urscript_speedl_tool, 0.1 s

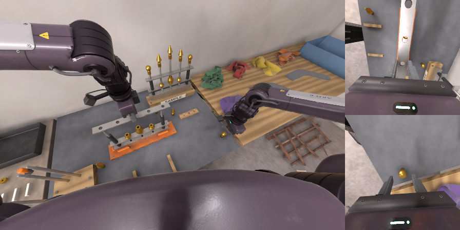R 303 589 282, 0 100 0, -16 0 99, 52. L -161 394 257, 0 100 -1, -41 0 91, 28. Base. Camera 1519, 0 83 55, 100 0 0

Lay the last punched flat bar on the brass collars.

speedl(in_tool([0.000, 0.000, 0.000, 0.00, 0.00, 0.00]), a=5) # right
rq_move(134) # right
speedl(in_tool([0.017, 0.025, 0.067, 0.00, 0.00, 0.00]), a=5) # left
rq_move(255) # left
set_base([0.000, 0.000, 0.00])
